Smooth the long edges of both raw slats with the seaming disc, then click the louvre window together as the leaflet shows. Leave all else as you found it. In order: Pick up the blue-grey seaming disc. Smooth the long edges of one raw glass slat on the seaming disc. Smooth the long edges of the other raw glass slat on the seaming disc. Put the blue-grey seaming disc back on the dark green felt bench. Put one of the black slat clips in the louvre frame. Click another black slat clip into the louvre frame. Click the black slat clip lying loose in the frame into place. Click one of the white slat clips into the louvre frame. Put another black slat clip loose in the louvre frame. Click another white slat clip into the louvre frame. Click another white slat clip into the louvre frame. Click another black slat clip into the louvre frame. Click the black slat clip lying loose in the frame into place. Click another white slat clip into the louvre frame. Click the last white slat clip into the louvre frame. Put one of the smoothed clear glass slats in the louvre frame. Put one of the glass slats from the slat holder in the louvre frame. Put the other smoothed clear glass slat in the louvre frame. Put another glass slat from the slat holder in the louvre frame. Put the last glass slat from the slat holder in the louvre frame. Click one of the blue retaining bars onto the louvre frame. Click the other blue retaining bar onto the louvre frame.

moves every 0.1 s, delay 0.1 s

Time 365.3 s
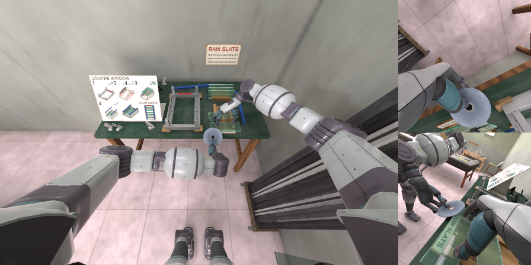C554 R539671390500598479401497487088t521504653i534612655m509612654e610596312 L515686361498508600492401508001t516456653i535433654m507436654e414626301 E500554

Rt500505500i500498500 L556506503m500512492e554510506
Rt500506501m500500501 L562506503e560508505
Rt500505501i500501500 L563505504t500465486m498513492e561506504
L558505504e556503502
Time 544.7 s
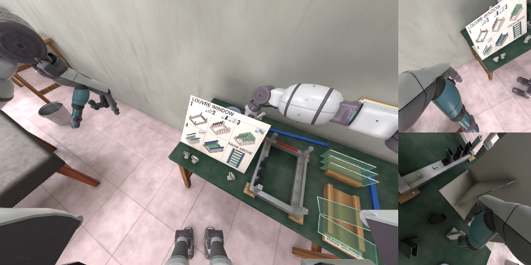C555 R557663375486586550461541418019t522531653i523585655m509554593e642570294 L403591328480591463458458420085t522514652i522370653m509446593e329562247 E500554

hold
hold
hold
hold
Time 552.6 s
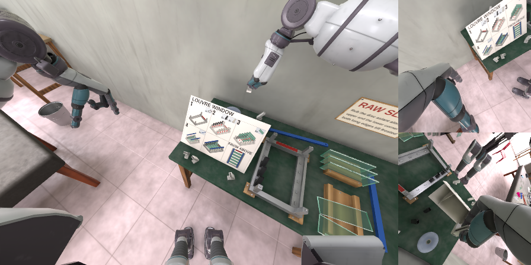C555 R556591381489585551457542420000t521542652i524569655m509556578e644543297 L403592329480591463458458420085t522514652i522370653m509446593e330562247 E500554

R500500501
hold
hold
R505493495500508500500
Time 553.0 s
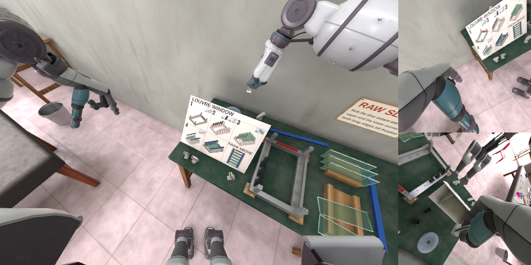C555 R556591381489585551456542420000t521542652i524569655m509556578e644543297 L403591328480591463458458420085t522514652i522370653m509446593e329562247 E500554

R509488490500516500500
R512489487501520500500
R511497487500520500500
R511502489500520500500
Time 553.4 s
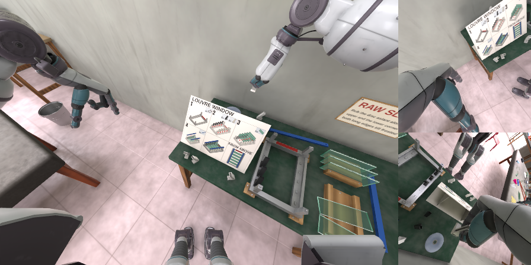C555 R560588376503585552438543434000t521542652i525569655m509556578e649542291 L403591329480591463458458420085t522514652i522370653m509446593e329562247 E500554

R511503490500520501500
R511503490500520501500
R510503489500519500500e509496485
R510503489500519500500
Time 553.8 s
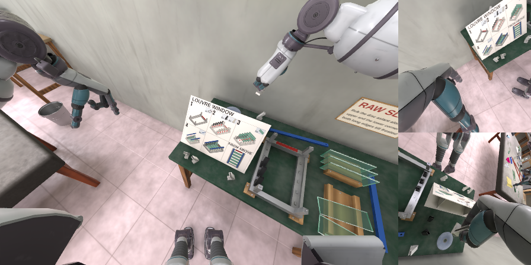C555 R566589372517585550422543454000t521542652i524569655m509556578e653542284 L403591328480591463458458420085t522514652i522370653m509446593e329562247 E500554

R510503490500520500500
R511504490500520501500
R511504490500520501500
R511504490500520500500
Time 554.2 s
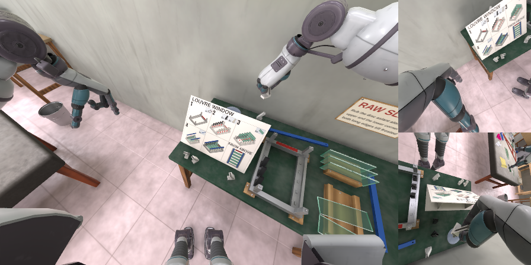C555 R571591368530585543412542478000t521542652i524569655m509556578e656541279 L403591328480591463458458420085t522514652i522370653m509446593e329562247 E500554

R510504490500520500500
R509504490500519500500
R510504490500519500500
R509505490500520500500e505497490
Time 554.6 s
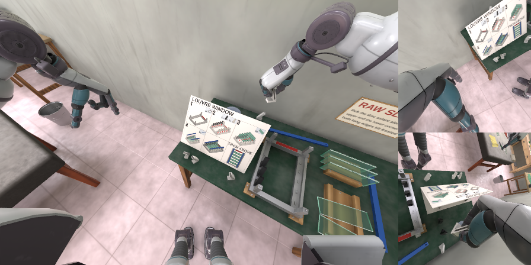C555 R575592363541585533410542503000t521542652i524569655m509556578e658542274 L403591328480591463458458420085t522514652i522370653m509446593e329562247 E500554

R510505490500520500500
R509505490500520500500
R509506489500520500500
R508506489500520500500
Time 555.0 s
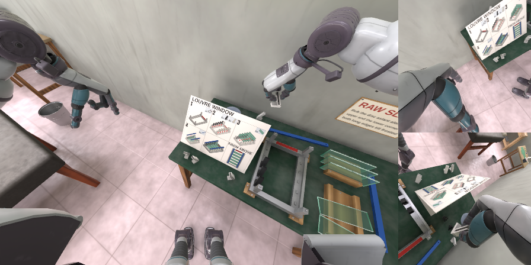C555 R579594359548585521413543526000t521542652i524569655m509556578e660541271 L403591328480591463458458420085t522514652i522370653m509446593e329562247 E500554

R509506489500520500500
R509506490500520500500
R508507490500519500500
R507507489500519500500
